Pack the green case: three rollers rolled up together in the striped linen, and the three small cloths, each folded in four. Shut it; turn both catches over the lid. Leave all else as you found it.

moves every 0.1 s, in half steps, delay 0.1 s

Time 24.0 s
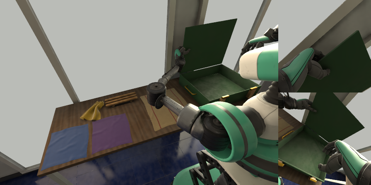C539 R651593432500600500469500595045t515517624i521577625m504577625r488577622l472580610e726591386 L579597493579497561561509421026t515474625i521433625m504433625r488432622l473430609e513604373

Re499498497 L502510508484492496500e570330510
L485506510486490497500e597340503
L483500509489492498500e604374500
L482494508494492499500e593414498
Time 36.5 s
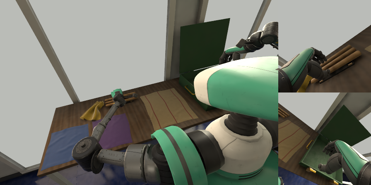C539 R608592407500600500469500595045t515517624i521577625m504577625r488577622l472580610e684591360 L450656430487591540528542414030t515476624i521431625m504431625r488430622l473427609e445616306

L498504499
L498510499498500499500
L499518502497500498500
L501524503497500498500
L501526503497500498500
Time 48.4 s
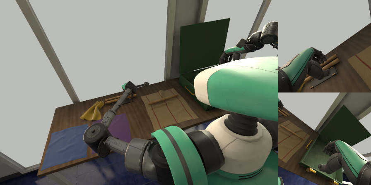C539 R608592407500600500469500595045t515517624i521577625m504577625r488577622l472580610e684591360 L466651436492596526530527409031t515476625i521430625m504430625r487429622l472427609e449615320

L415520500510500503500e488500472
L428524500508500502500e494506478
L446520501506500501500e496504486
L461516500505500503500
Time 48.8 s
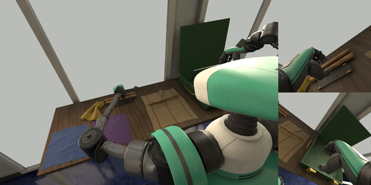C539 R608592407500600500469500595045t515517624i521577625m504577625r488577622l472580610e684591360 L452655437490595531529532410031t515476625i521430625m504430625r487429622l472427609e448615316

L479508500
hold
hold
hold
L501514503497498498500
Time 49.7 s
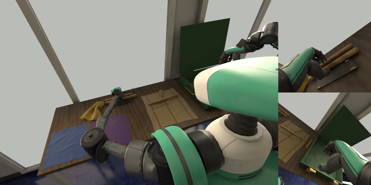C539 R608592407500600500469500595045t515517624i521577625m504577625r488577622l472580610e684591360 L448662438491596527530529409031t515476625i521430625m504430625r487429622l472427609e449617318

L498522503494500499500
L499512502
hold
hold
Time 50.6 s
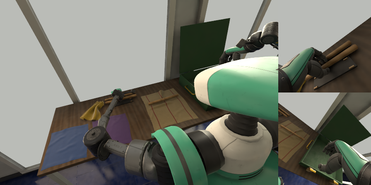C539 R608592407500600500469500595045t515517624i521577625m504577625r488577622l472580610e684591360 L448665439492597525530526408020t515470625i521434625m504435625r487434622l472432609e450618320

Lt500496500i500505500m500505500r500505500l500505500
Lt500501500i500503500m501500500r500505500l500505500
Lt500495498i500502499m500501499r500505500l500505500
Lt501489496i499504498m500503498
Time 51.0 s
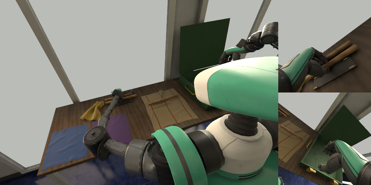C539 R608592407500600500469500595045t515517624i521577625m504577625r488577622l472580610e684591360 L448665439492597525530526408017t515469625i521437626m504437626r487439622l472438609e450618320

Lt501484495i499506498m500504498r501502499
Lt501486496r501503499
Li500507498
Lr500503499
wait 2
L500496500
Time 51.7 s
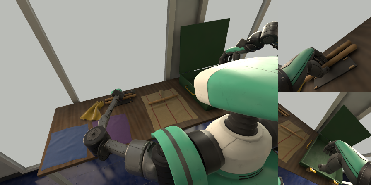C539 R608592407500600500469500595045t515517624i521577625m504577625r488577622l472580610e684591360 L448665439491597525530526408014t515467624i521437625m504438625r487440622l473441609e450618320

L500488500
L500478500
L500472500
L501470498
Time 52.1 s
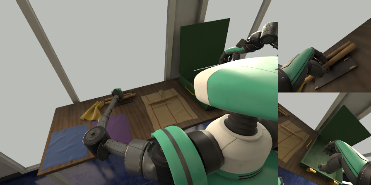C539 R608592407500600500469500595045t515517624i521577625m504577625r488577622l472580610e684591360 L448663439491597525530526408014t516467624i521437625m504438625r487440622l473441609e449617320

L501468498
L501472498
L500476500
L500482500
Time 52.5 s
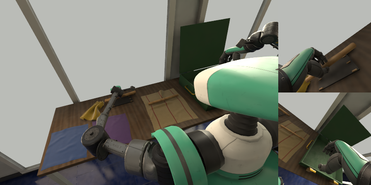C539 R608592407500600500469500595045t515517624i521577625m504577625r488577622l472580610e684591360 L448657438491597525530526408014t516467624i521437625m504438625r487441621l473441609e449616319

L500486500
L501492498
hold
hold
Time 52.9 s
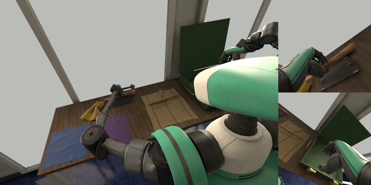C539 R608592407500600500469500595045t515517624i521577625m504577625r488577622l472580610e684591360 L448655438491597525530526408014t516467624i521437625m504438625r487441621l473441609e449615319

hold
L517496498t499488496m500502500
L537492496e499494502
L563486495500502500500e501496503
L579484495e504498509
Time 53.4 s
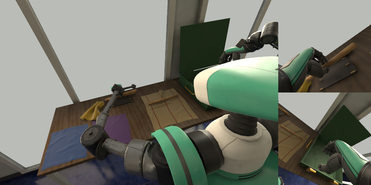C539 R608592407500600500469500595045t515517624i521577625m504577625r488577622l472580610e684591360 L453654438491597525530526408014t515466624i521437625m504438625r487441621l473441609e449614319

L592486493498504499500e506500513
L591490490e506502513
L590494487e506504513
L591500483
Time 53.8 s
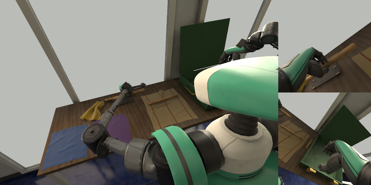C539 R608592407500600500469500595045t515517624i521577625m504577625r488577622l472580610e684591360 L470652436492597525528526408014t515466624i521437625m504437626r487441621l473441609e450615322

L591502483500502500500
L591502483
L589502482m500504498
L590502480
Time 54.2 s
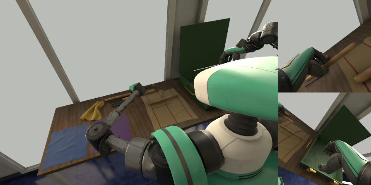C539 R608592407500600500469500595045t515517624i521577625m504577625r488577622l472580610e684591360 L486652433492597525528526407014t515466624i521437625m504437626r487441621l473441609e452617325

L590504480e522508531
L589504482500502500500e524506535
L591502483e527508536
L591504483e533512539
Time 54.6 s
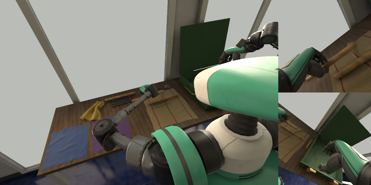C539 R608592407500600500469500595045t515517624i521577625m504577625r488577622l472580610e684591360 L504653429492597525527526407014t515466624i521437625m504438625r487441621l473441609e456619331

L591508483e537514540
L585514484e540516539
L575524490e540518535
L561532494
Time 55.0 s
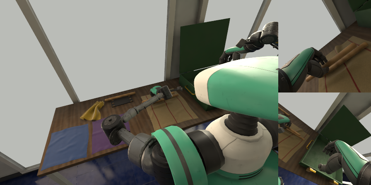C539 R608592407500600500469500595045t515517624i521577625m504577625r488577622l472580610e684591360 L522655426493597525527526407014t515466624i521437625m504438625r487441621l473441609e463622339

L545532498
L531524499
L514512499
hold
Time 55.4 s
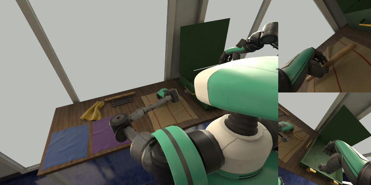C539 R608593407500600500469500595045t515517624i521577625m504577625r488577622l472580610e684591360 L532661425492597525527526407014t515466624i521437625m504438625r487441621l473441609e470625343

L500500500
hold
hold
L500506500
L500514500
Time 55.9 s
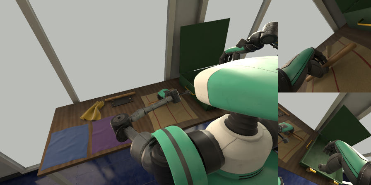C539 R608592407500600500469500595045t515517624i521577625m504577625r488577622l472580610e684591360 L532662425493597525527526407014t515466624i521437625m504438625r487441621l473441609e470626343

L500520500m501502499
L500520500
L500516500
L500512500
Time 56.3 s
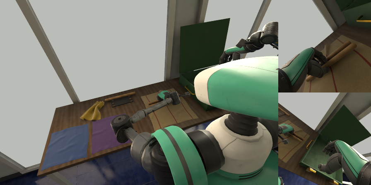C539 R608592407500600500469500595045t515517624i521577625m504577625r488577622l472580610e684591360 L532666425493597525527526407014t515466624i521437625m505438625r487441621l473441609e471628343

L500508500
Lt502487496m500504499
L498502499
hold
